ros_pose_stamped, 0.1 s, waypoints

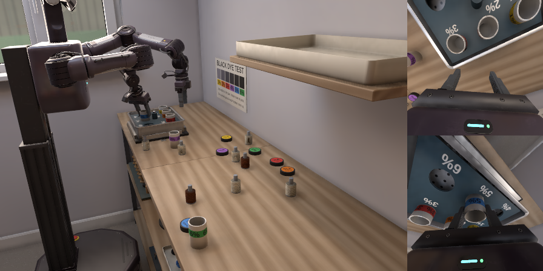R 385 194 102, 23 26 -94, -75 66 0, 47. L 583 138 148, 0 -1 -100, 45 90 -1, 68. Base. Camera 246 -1588 587, 23 91 -33, 96 -26 -6
right_pose: {position: {x: 0.3847, y: 0.1938, z: 0.1021}, orientation: {x: -0.406, y: 0.896, z: 0.072, w: 0.162}}
right_gripper: {position: 0.0467}
left_pose: {position: {x: 0.5835, y: 0.1382, z: 0.1480}, orientation: {x: 0.229, y: 0.974, z: -0.004, w: 0.000}}
left_gripper: {position: 0.0683}
base: {forward: 0.0000, left: 0.0000, turn_left: 0.000}

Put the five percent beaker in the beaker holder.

right_pose: {position: {x: 0.3850, y: 0.1935, z: 0.0885}, orientation: {x: -0.406, y: 0.896, z: 0.071, w: 0.162}}
right_gripper: {position: 0.0450}
left_pose: {position: {x: 0.5837, y: 0.1388, z: 0.1480}, orientation: {x: 0.229, y: 0.974, z: -0.003, w: 0.000}}
base: {forward: 0.0001, left: 0.0001, turn_left: 0.000}
